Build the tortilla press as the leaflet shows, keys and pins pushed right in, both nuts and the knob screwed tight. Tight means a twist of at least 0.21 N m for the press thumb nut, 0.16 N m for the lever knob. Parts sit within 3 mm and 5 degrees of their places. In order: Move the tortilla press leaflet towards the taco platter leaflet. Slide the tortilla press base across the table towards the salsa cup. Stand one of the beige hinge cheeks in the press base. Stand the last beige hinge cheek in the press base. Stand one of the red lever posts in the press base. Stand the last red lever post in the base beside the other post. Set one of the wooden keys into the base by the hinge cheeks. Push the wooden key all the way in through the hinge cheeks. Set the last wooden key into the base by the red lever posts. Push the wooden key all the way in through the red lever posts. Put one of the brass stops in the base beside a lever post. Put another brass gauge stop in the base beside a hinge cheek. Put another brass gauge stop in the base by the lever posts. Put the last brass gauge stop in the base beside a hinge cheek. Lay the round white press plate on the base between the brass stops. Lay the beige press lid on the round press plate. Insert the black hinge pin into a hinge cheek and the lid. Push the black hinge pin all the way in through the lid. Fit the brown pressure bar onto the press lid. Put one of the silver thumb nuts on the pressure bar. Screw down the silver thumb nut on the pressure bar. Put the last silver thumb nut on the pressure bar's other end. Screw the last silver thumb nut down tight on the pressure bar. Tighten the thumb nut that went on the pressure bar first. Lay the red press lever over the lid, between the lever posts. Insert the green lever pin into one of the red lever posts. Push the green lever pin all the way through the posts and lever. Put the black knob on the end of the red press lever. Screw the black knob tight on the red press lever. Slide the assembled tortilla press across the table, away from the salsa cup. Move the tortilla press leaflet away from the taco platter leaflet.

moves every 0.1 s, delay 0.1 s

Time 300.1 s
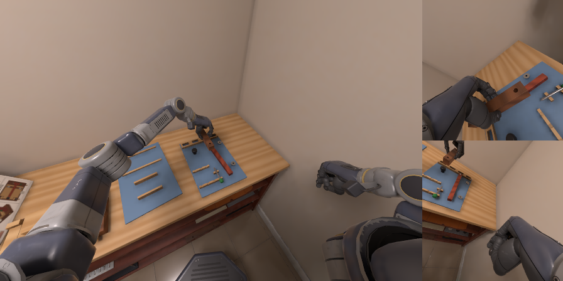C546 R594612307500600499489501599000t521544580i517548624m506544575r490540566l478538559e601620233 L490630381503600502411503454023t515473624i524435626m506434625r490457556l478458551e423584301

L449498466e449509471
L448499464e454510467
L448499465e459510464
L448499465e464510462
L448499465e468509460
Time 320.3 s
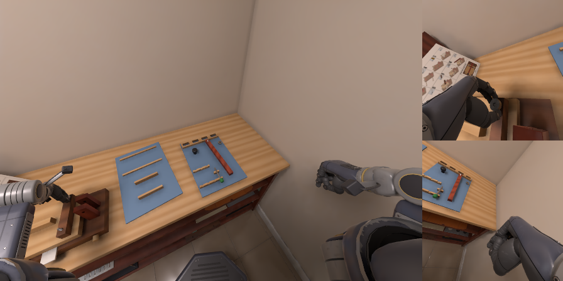C546 R594611307500600499489501599000t521544580i517548624m506544575r490540566l478538559e602620235 L351646305500600501584500446019t516471624i524435625m506437625r490457556l478458551e399613217

L501499500500547500500t501492498
L501499500501546500500
L501500500501546500500t500492498
L501500500501547500500t500493498i499504498m500503498
L501499499500549500500t499494499i499504499m500502499
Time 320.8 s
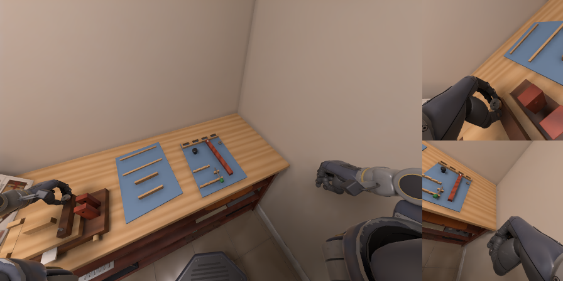C546 R594612307500600499489501599000t521544580i517548624m506544575r490540566l478538559e602620235 L351647305500600500514500401020t517471624i524435625m506437625r490457556l478458551e392604216

L501499499500552500500i499503499r500500501l501501501
L500499499501554500500t500490498i499506499m500505499e478474544
L500500499501555500500t500487496i499508498m500507498
L500499499501550501500t500491498i499505499m500504499
L501499499501530500500t500498499i500502499m500501499
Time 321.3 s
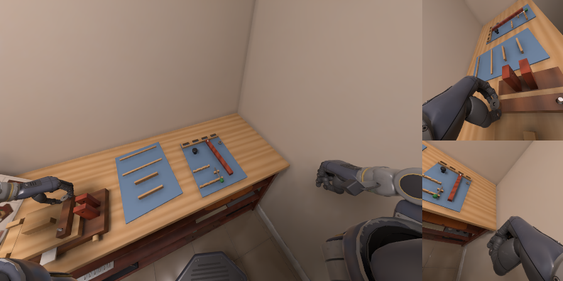C546 R594611307500600499489501599000t521544580i517548624m506544575r490540566l478538559e602620235 L351646305501600500425501434020t516470624i524434625m506437625r490457557l479459552e382590240

L500499499500511500500t500502500i500499500m500499500
L500499498t499503500i500497500m500497500
L500499497500493501500t499504500i500496500m500496500
L500500497499473501500t499504500i500496500m500496500e503514464
L501500498499454500500t500503500i500499500
